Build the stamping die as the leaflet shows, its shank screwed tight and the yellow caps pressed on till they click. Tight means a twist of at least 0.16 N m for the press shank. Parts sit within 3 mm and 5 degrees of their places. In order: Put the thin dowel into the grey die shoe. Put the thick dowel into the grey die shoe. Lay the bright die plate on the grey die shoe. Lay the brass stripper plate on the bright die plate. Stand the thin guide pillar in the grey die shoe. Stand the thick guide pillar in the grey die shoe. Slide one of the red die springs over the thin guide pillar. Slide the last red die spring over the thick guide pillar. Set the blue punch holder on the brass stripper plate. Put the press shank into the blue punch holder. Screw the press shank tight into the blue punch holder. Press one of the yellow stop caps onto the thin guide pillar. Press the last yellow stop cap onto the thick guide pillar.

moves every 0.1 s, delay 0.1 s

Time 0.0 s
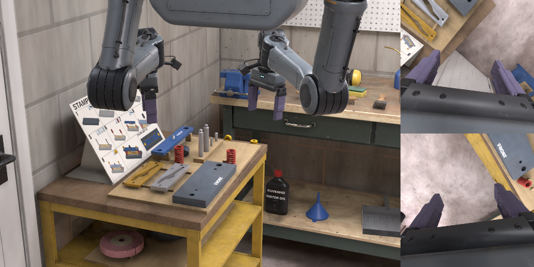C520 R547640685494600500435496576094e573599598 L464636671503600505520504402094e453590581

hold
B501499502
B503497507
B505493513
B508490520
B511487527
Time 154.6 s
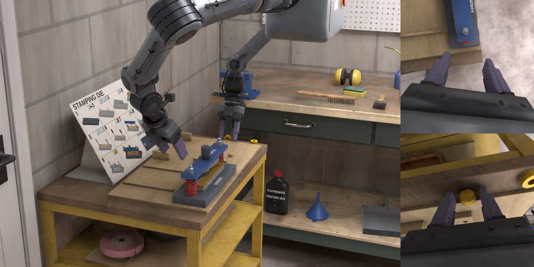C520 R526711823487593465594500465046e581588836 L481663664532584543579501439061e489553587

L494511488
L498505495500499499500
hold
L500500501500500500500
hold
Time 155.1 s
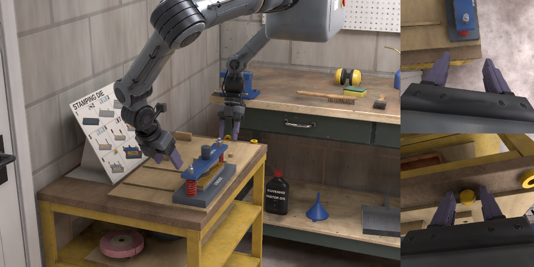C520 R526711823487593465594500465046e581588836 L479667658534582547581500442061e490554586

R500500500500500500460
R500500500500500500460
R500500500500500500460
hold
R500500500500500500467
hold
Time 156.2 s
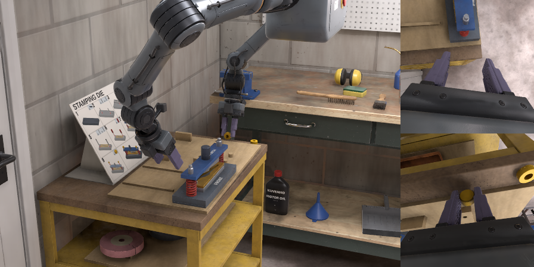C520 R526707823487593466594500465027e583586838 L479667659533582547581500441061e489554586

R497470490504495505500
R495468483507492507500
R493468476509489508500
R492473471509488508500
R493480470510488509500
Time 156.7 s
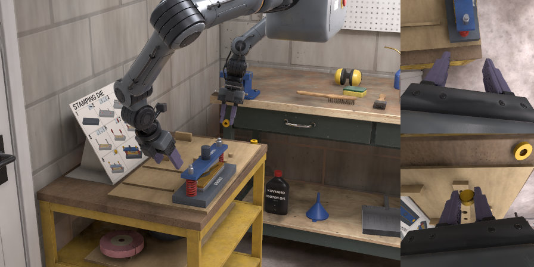C520 R524692816482595473597512477027e592577843 L479667659534582547581500441061e489554586

R493487469510488509500
R492491467509488509500e498501500
R490492466509488509500
R490492465510488509500
R491493465510489509500
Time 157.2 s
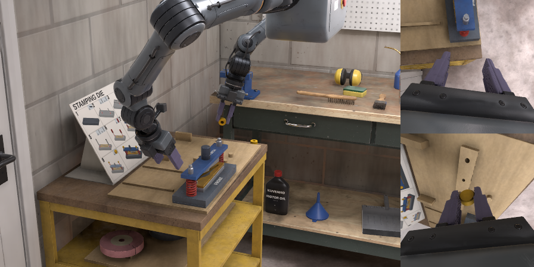C520 R519685799471594485595530503027e593576843 L479667659534582547581500441061e489555586

R491493465510489509500
R491492465510488509500
R490492464510488509500
R490492464510488510500
R490492464510488510500e487517490
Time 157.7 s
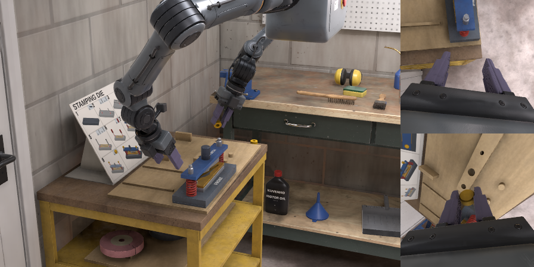C520 R514680777455589495584543533027e588584839 L479667659533582547581500441061e489554586

R490492464510488510500e483517489
R490492465510488509500
R490491464510489509500
R490491464510489510500
R490491464510488510500
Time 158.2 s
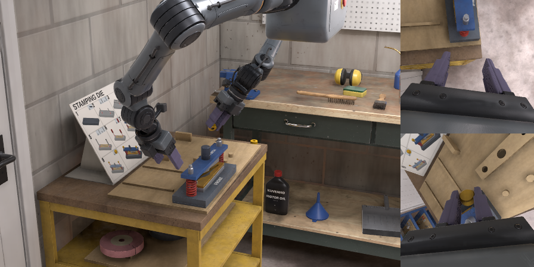C520 R509675757441581500565548559027e579594832 L479667659534582547581500441061e489555586

R490491464510488510500
R490491464511488509500
R490491464511488509500e472523461
R490491464510489510500e489528460
R491491464510489510500e499528461
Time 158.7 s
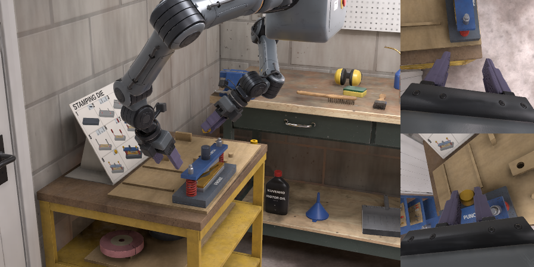C520 R504671739429571499543544579027e559604816 L479667659533582547581500441061e489554586

R490491464510489510500e504526463
R490491463510488509500e508524466
R491491463510488509500e511521468
R492490463510488510500e513518470
R492490463510488510500e513515472
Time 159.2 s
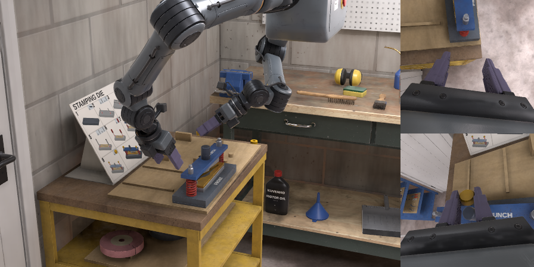C520 R499666719419558494517534593027e562618797 L479667659534582547581500441061e489554586

R492491463510488509500e509512473
R492493463510488509500e499507476
R492495464510488509500
R492501466510488509500
R493509468509489508500
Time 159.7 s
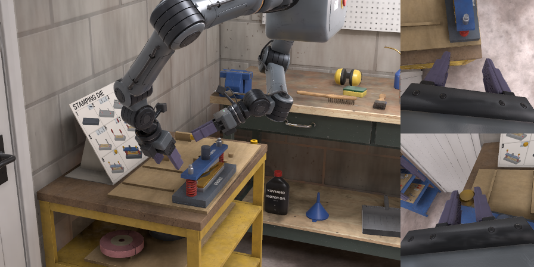C520 R494662696411543484489513598027e564623782 L479667659533582547581500441061e489554586

R495517472507491506500
R496525477505493504500
R497526485503495503500
R499520492502497502500
R500512496
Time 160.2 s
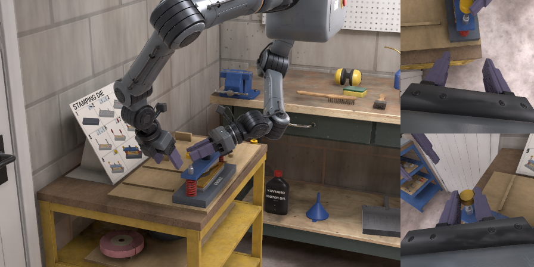C520 R492673684410536476475501597027e561624772 L479667659533582547581500441061e489554586

R500505498
hold
hold
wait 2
R500501500
R500503500501500500500
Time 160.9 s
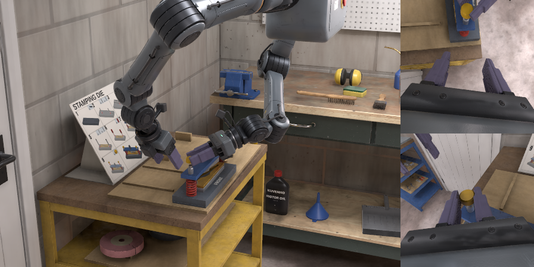C520 R492675683410536476474501597027e562625770 L479667659533582547581500441061e489554586

R500504499
R500505499
R500505500
R500505500
R500505500
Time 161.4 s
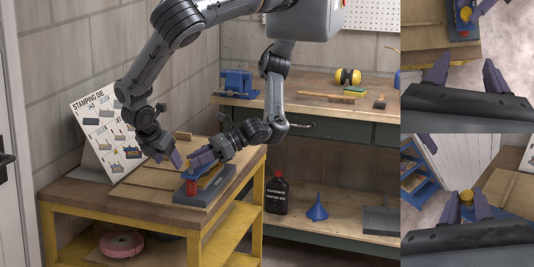C520 R492677683410536476474500597027e562625769 L479667659533582547581500441061e489554586

R500505500
R500506500
R500505500
R500505500
R501507501
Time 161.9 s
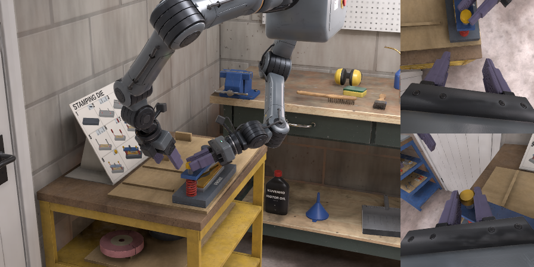C520 R492679683410536476474500597027e563625768 L479667659533582547581500441061e489554586

R501507501
hold
R500500500500500500500
R501500500501500499500
R500500500
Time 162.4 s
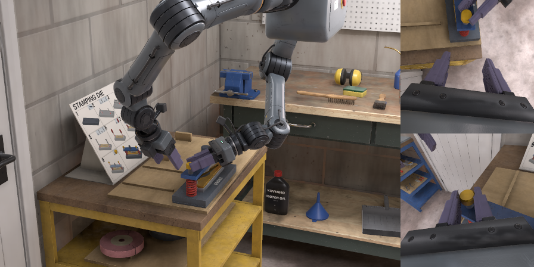C520 R492679683409535476474500597027e563625767 L479667659534582547581500441061e489554586

hold
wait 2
R500500501
R502501501
R504501502
hold
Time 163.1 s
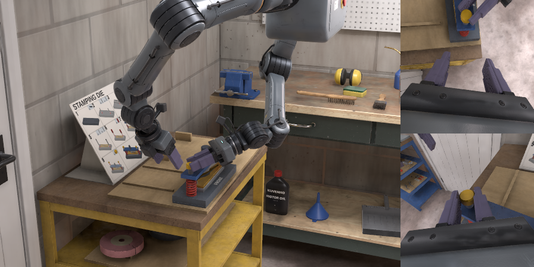C520 R492680683410536476474500597027e563625768 L479667659533582547581500441061e489554586

hold
R503501501501500499500
hold
hold
R501500500500500500500
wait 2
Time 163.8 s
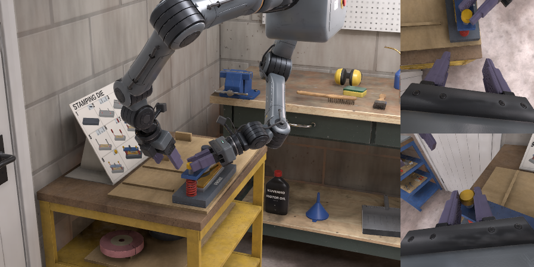C520 R492680683410535476474500597027e564625768 L479667659533582547581500441061e489554586

hold
R501500500500500500519
hold
hold
hold
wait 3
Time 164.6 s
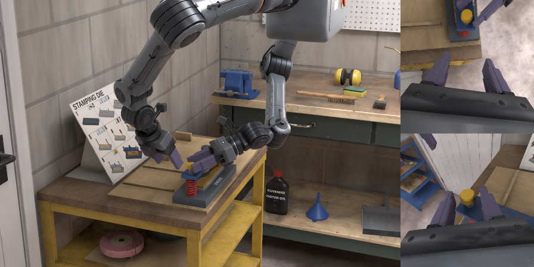C520 R493680683410535476474500597046e564625768 L479667659533582547581500441061e489554586

R503498502
R508496503500500499500
R513493504
R515489505
R513481508499502498500
R508473514496506495500
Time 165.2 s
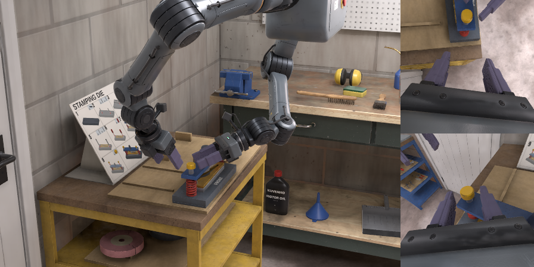C520 R498676685410536476474500597046e565626771 L479667659533582547581500441061e489554586

R507471522494509492500
R510476530492511490500
R512485534492512490500e525503519
R513495535492512490500e537505517
R514503536492512489500e534502518
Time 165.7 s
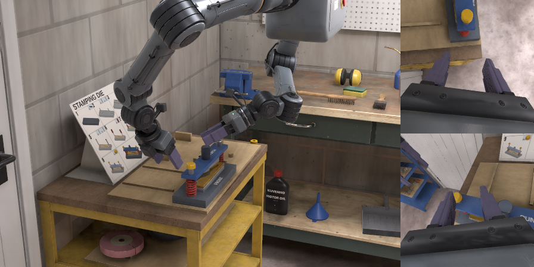C520 R502664696413546484489512599046e571626781 L479667659533582547581500441061e489554586

R514507539492512489500
R514508540492512490500
R515509539491512490500
R515509539491512489500
R515509539492512489500
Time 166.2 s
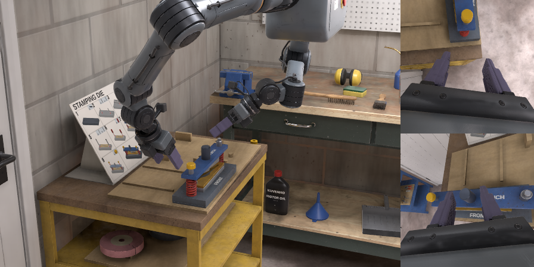C520 R511667719423563495517529594046e585624794 L479667659533582547581500441061e489554586

R516510539492512489500e512485531
R516510538492512489500
R515509539492512490500
R515509538491511490500
R515508538491511489500
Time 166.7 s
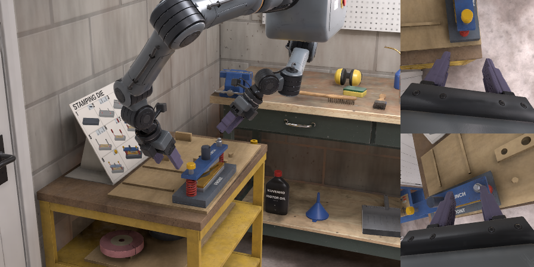C520 R518671738436576500542536583046e594615811 L479667659533582547581500441061e489554586

R515508538492511489500
R515508535492511490500
R516508534492510490500
R516508535492510490500
R516508536491511489500
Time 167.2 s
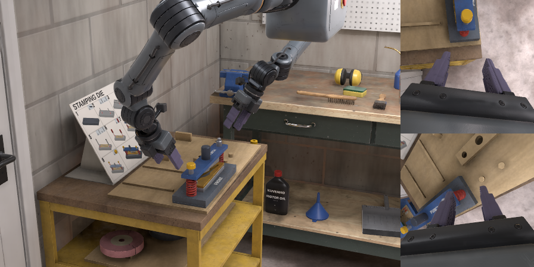C520 R526676759451587499565537566046e606598828 L479667659533582547581500441061e489554586

R517509537491512488500
R517509538491512488500
R517509538491512488500
R516508537491511488500
R516507536491511489500
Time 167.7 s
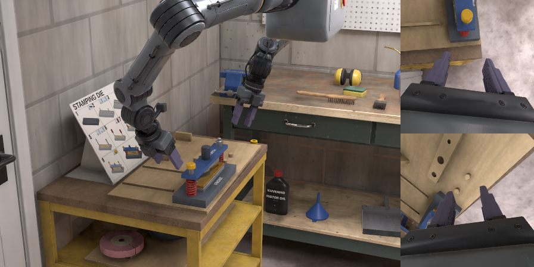C520 R536681781471595493586529542046e610585836 L479667659533582547581500441061e489554586

R516507536491512489500
R516508537491512489500
R515508536491512489500
R515510533492512489500
R514514530492511489500
